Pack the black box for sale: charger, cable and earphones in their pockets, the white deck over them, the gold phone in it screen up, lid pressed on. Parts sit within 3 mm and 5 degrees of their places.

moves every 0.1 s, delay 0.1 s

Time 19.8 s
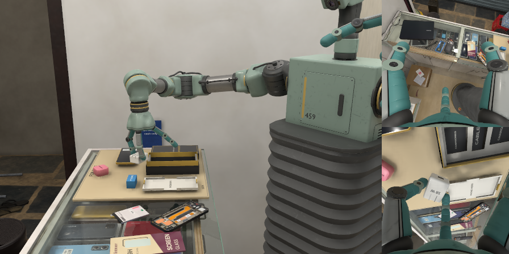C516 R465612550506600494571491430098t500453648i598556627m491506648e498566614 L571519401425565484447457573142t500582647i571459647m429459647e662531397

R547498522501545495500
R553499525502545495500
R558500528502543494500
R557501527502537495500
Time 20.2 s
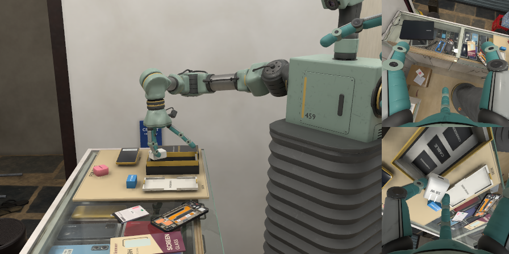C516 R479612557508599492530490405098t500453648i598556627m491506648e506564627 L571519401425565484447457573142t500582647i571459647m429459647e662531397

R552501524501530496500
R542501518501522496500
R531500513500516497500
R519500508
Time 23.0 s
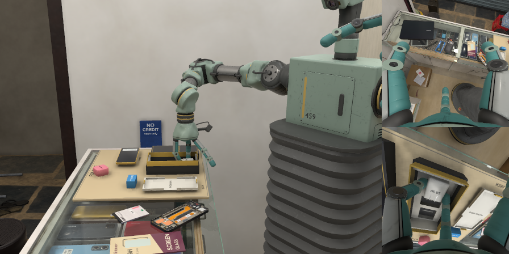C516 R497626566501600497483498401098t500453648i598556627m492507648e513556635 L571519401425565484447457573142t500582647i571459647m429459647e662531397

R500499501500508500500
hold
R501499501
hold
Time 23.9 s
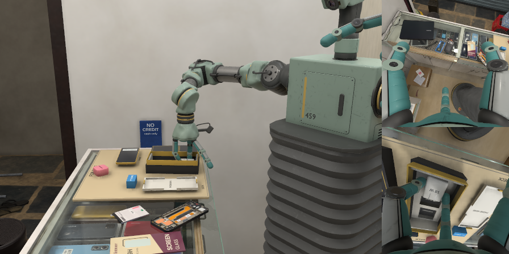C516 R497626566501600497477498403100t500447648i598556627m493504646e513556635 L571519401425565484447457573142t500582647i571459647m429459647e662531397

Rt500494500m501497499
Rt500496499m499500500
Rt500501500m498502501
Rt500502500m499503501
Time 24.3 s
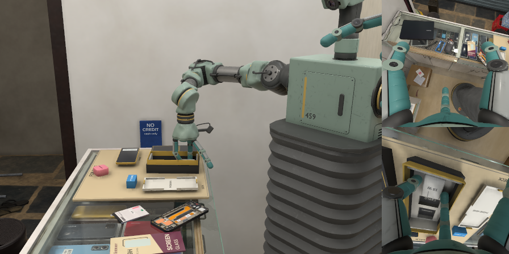C516 R497626566501600497477498403103t500441648i598556627m494501646e513556635 L571519401425565484447457573142t500582647i571459647m429459647e662531397

Rt500503500m499502501
hold
Rm499503501
hold
Rm499503500
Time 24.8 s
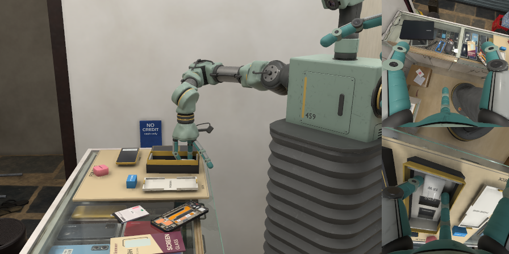C516 R497626566501600497477498403102t500444648i598556627m493505647e513556635 L571519401425565484447457573142t500582647i571459647m429459647e662531397

hold
R501498500
R501493500t500500499
R501486500t500499499m500500501
R501478500500498500500t500500499m501499500
R501474500500495501500t500501500m501498500
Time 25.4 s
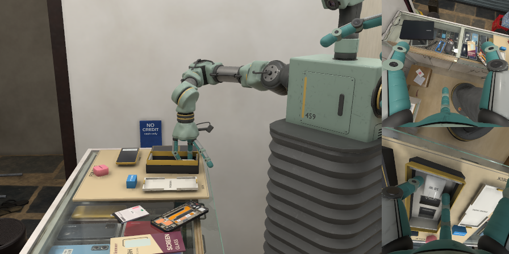C516 R497624566501600497477498403103t500444647i598556627m492505647e513555635 L571519401425565484447457573142t500582647i571459647m429459647e662531397

R500479500500490502500t500502500
R500487500500491501500t500503500
hold
hold
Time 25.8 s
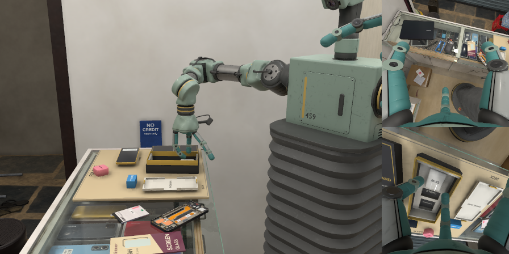C516 R497618565500600498485498401100t500446647i598556627m493504647e513554635 L571519401425565484447457573142t500582647i571459647m429459647e662531397

Rt500501500
R501499501
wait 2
R496494497500494501500
R490489494500487502500
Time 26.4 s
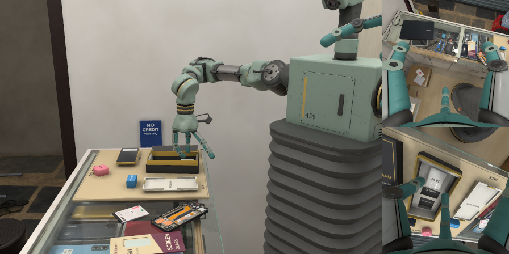C516 R496618565500600498486498401099t500448647i598556627m493504647e513554635 L571519401425565484447457573142t500582647i571459647m429459647e662531397

R484484490500478503500
R480482488500471504500
R478481487500464504500
R478482487501459505500
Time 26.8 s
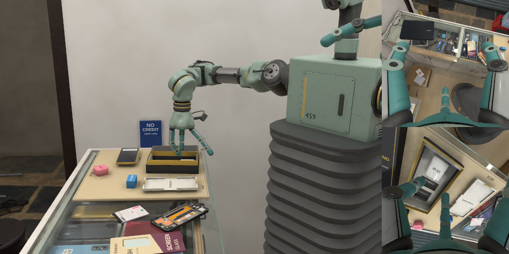C516 R491614562498600497510497401099t500448647i598556627m493504647e510560632 L571519401425565484447457573142t500582647i571459647m429459647e662531397

R480484488501456505500
R482486489502455506500
R485489490502455506500
R486490491503455507500
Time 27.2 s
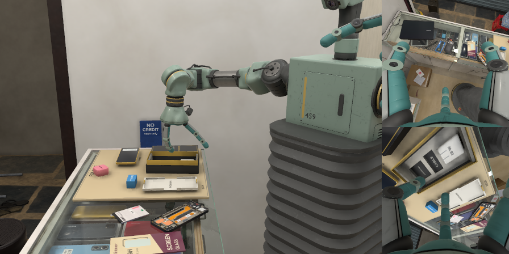C516 R484609558494600496554500416099t500448647i598556627m493504647e506562627 L571519401425565484447457573142t500582647i571459647m429459647e662531397

R488492492504454506500
R489493493504454506500
R490494494504454506500
R491495494504455507500
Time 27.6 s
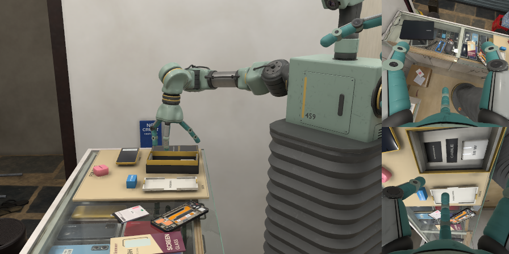C516 R480607555490599495587507452099t500448647i598556627m493504647e504562625 L571519401425565484447457573142t500582647i571459647m429459647e662531397

R491496495505455507500
R492496495506455507500
R492496495507455507500
R492497495507455507500
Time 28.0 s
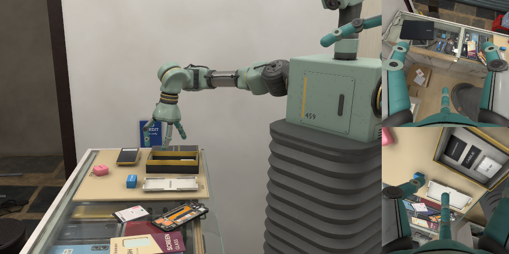C516 R477606553485599494599515499099t500448647i598556627m493504647e503561624 L571519401425565484447457573142t500582647i571459647m429459647e662531397

R492498495507455507500
R493498495507455507500
R493498495508456507500
R493498495509456507500
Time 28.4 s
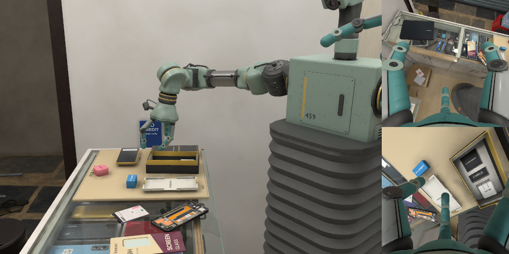C516 R474605552481598493586520547099t500448647i598556627m493504647e503560623 L571519401425565484447457573142t500582647i571459647m429459647e662531397

R493499495509456508500
R493499496510456508500
R493500496510456508500
R493500496511456508500
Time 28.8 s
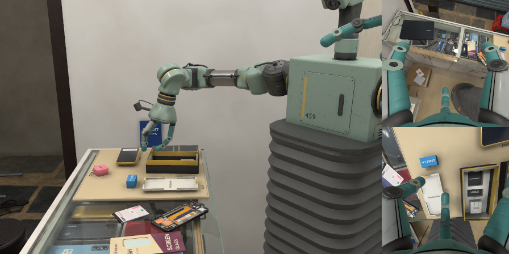C516 R471605550476597493553519583099t500448647i598556627m493504647e502559622 L571519401425565484447457573142t500582647i571459647m429459647e662531397

R493500495511456508500
R492501495512456508500
R492501495512457508500
R491502495513457508500
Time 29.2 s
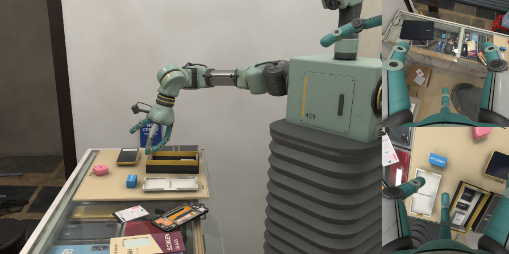C516 R469606548471595492507511599099t500448647i598556627m493504647e501559621 L571519401425565484447457573142t500582647i571459647m429459647e662531397

R491502494513457508500
R491502494514457508500
R490503494514457508500
R489504493515457509500
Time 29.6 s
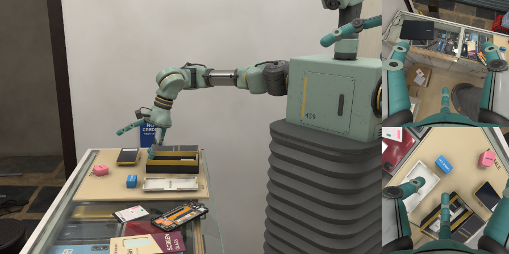C516 R465607546467594491461495592099t500448647i598556627m493504647e500559620 L571519401425565484447457573142t500582647i571459647m429459647e662531397

R488505492515458509500
R487507491516458509500
R484508490516458509500
R482510489516459509500
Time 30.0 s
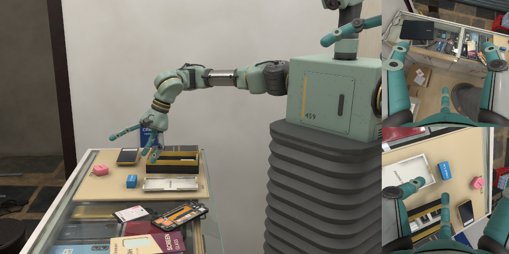C516 R461609544463592490426477563099t500448647i598556627m493504647e499559618 L571519401425565484447457573142t500582647i571459647m429459647e662531397

R481511488516462508500
R481512488514465507500
R482510489512471506500
R485509491509478505500
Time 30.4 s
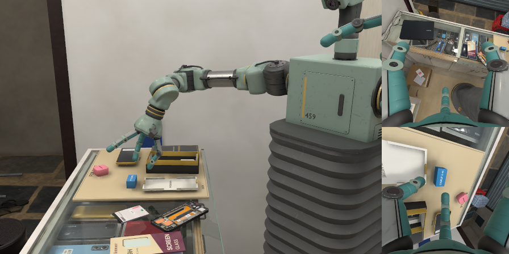C516 R455613540460591489410463523099t500448647i598556627m493504647e497560614 L571519401425565484447457573142t500582647i571459647m429459647e662531397

R490505494506486504500
hold
hold
hold
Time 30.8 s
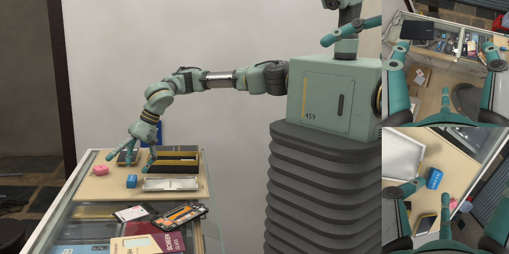C516 R451615538458590489409458506099t500448647i598556627m493504647e496561612 L571519401425565484447457573142t500582647i571459647m429459647e662531397

hold
Rt500505500
R501499500
hold
Rt500502500
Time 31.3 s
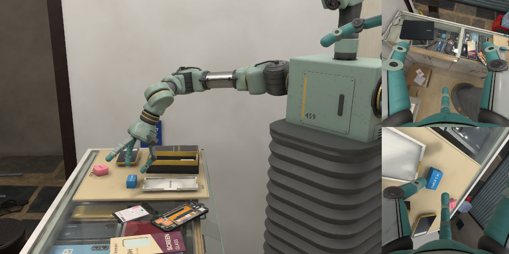C516 R451615538458590489409458506096t500452647i598556627m493504647e496561612 L571519401425565484447457573142t500582647i571459647m429459647e662531397

hold
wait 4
R499499500501500497500
R496500500502500494500
R494501499503500489500
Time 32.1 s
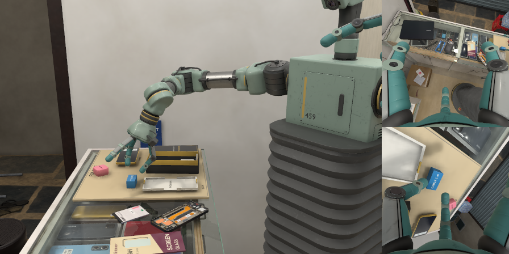C516 R451615537460591489408460506096t500453647i598556627m493504647e495561611 L571519401425565484447457573142t500582647i571459647m429459647e662531397

R493502498504500486500
R493504498505500483500
R494505498505500481500
R494509499505500480500
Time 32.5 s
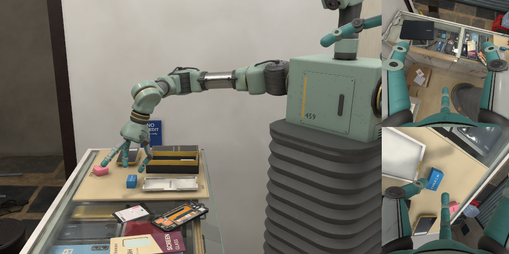C516 R449617537476597494403476504096t500453647i598556627m493504647e492560605 L571519401425565484447457573142t500582647i571459647m429459647e662531397

R495512499505500479500
R496518499505500482500
R498522499504500486500
R499522500
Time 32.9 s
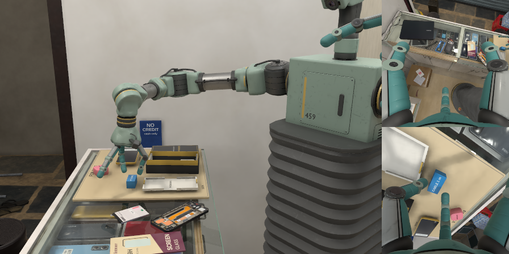C516 R448622536496600499400496503096t500453647i598556627m493504647e489561596 L571519401425565484447457573142t500582647i571459647m429459647e662531397

R500519501501500496500
hold
R501505501
hold
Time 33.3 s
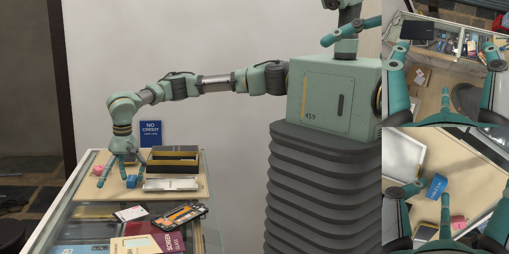C516 R448627537500600500400500503096t500453647i598556627m493504647e489563594 L571519401425565484447457573142t500582647i571459647m429459647e662531397

hold
hold
Rt500506500
Rt500501501
Rt500501501
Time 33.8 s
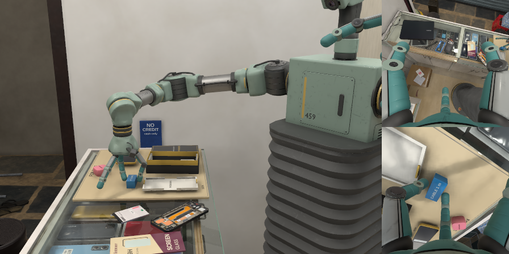C516 R448627536500600500400500503094t500455648i598556627m493504647e489563594 L571519401425565484447457573142t500582647i571459647m429459647e662531397

Rt500501501
Rt500503501
Rt500503501
Rt500504500
Rt500505500
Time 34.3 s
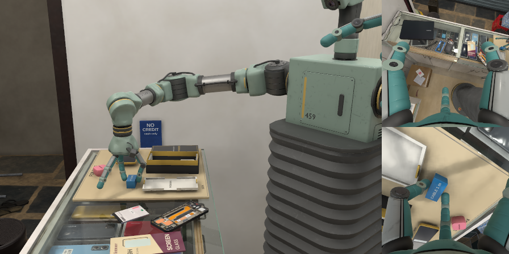C516 R448627536500600500400500503092t500459649i598556627m493504647e489563594 L571519401425565484447457573142t500582647i571459647m429459647e662531397

Rt500505500
Rt500504500
Rt500505500
Rt500505499m499500500
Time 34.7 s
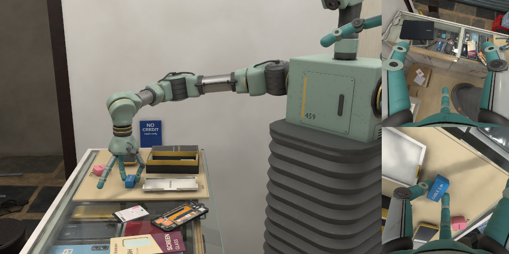C516 R448627536500600500400500503089t500463649i598556627m493505647e489563594 L571519401425565484447457573142t500582647i571459647m429459647e662531397

Rm498500500
Rm498499500
Rm499497500
R501495501m501496499
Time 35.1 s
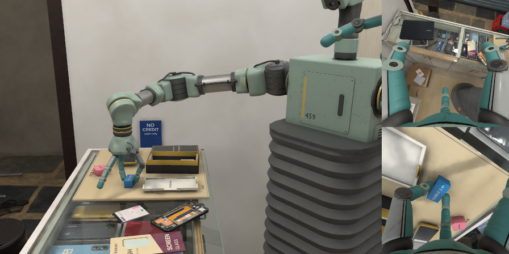C516 R448627536500600500400500503090t500465648i598556627m491506647e489563594 L571519401425565484447457573142t500582647i571459647m429459647e662531397

R502490501500501500500
R503481502500509500500
R504473503500518499500
R507469506501529499500
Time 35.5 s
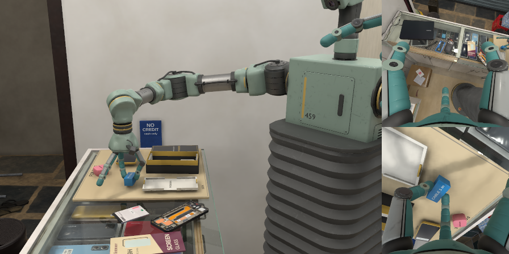C516 R448623537500600500401500510090t500465648i598556627m491505648e489561595 L571519401425565484447457573142t500582647i571459647m429459647e662531397

R511469509501538499500
R514473512502543499500
R515478513502545499500
R516483514502545498500
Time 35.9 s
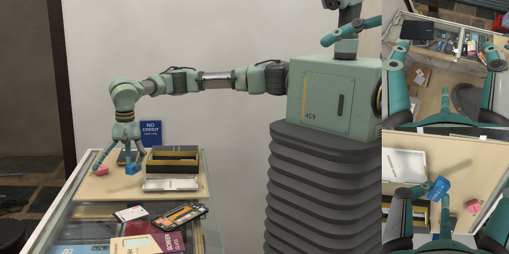C516 R451615540502600502414501551090t500465648i598556627m491505648e490558598 L571519401425565484447457573142t500582647i571459647m429459647e662531397

R516486514503546498500
R516488514503546499500
R516490514503546499500
R517492514503545499500
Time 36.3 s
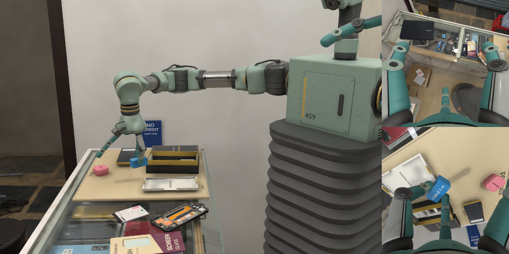C516 R456611544504600503449500586090t500465648i598556627m491505648e491558602 L571519401425565484447457573142t500582647i571459647m429459647e662531397

R517493515504545499500
R516494515504546500500
R517495515505546500500
R517496515505546500500
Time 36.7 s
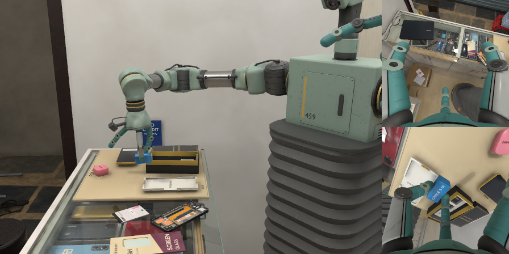C516 R461609549507600505496496600090t500465648i598556627m491505648e493558607 L571519401425565484447457573142t500582647i571459647m429459647e662531397

R518496515505545500500
R518497516505546501500
R519498517505546501500
R520498517505546501500e508509513
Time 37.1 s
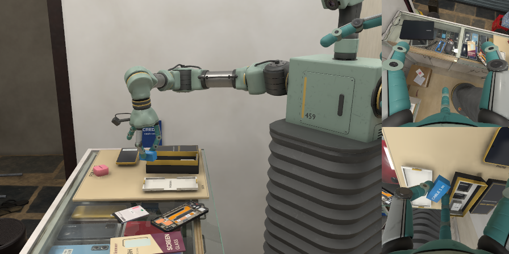C516 R466609554509599506544490589090t500465648i598556627m491505648e495559611 L571519401425565484447457573142t500582647i571459647m429459647e662531397

R522499519506545501500e509507515
R524500520506545501500
R526501522506545501500
R529502525506546501500
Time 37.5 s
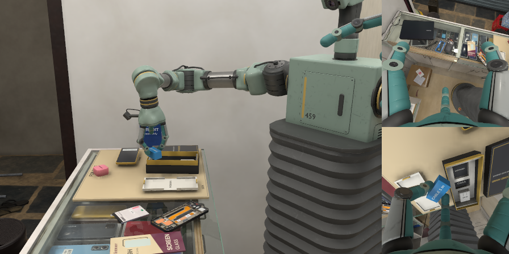C516 R473609560511599507581487557090t500465648i598556627m491505648e499561617 L571519401425565484447457573142t500582647i571459647m429459647e662531397

R531503528507545501500
R532504529507541501500
R531504527506535501500
R527504522505527501500
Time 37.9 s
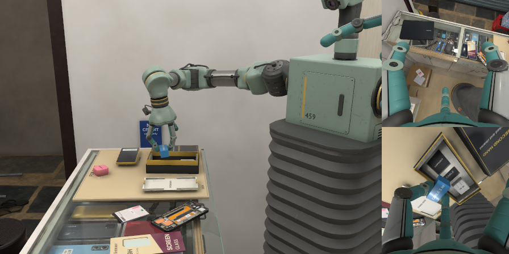C516 R483611568514599509598485515090t500465648i598556627m491505648e505560627 L571519401425565484447457573142t500582647i571459647m429459647e662531397

R521504517503520501500
R513502511
R507501506501506500500
hold
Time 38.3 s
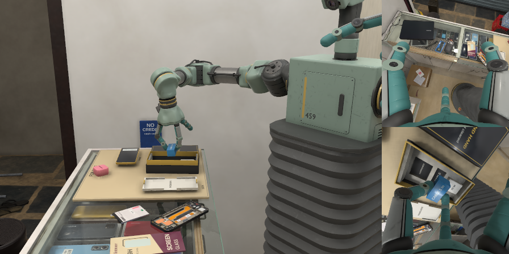C516 R488612573514599509599486497090t500465648i598556627m491505648e509557631 L571519401425565484447457573142t500582647i571459647m429459647e662531397

R502499501
hold
hold
R501498502498497498500
R500499503497494497500
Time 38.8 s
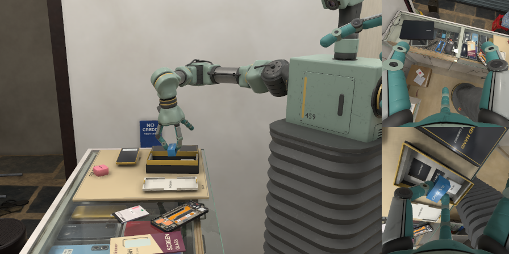C516 R488612573515598509599485497090t500465648i598556627m491505648e509557631 L571519401425565484447457573142t500582647i571459647m429459647e662531397

R500503504498494497500
R501509502
R501515501
R501520500
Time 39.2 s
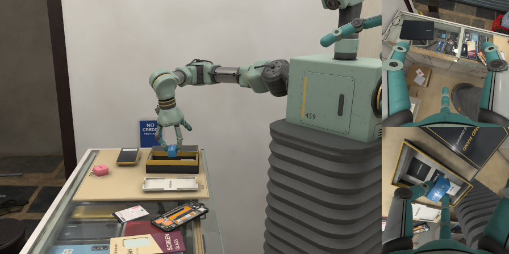C516 R488614573518598508598482503090t500465648i598556627m491505648e509557632 L571519401425565484447457573142t500582647i571459647m429459647e662531397

R501520500
R501519501
R501515501499500500500
R501511501
